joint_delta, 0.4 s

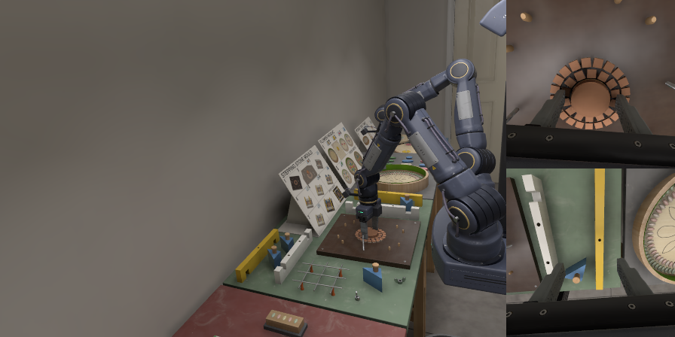R joints 29 10 20 106 -26 64 3, 392 -329 1017, 0 0 -100, 0 -100 0, 71. L joints -43 50 -18 108 -4 34 17, 392 4 856, -1 -2 -100, -27 -96 3, 69. Torso joints 524. Base. Camera 100 1275 1564, 49 -82 -30, -87 -48 -13

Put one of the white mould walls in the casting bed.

R500500500500500500501500 L518465506486480545455501 B500500500
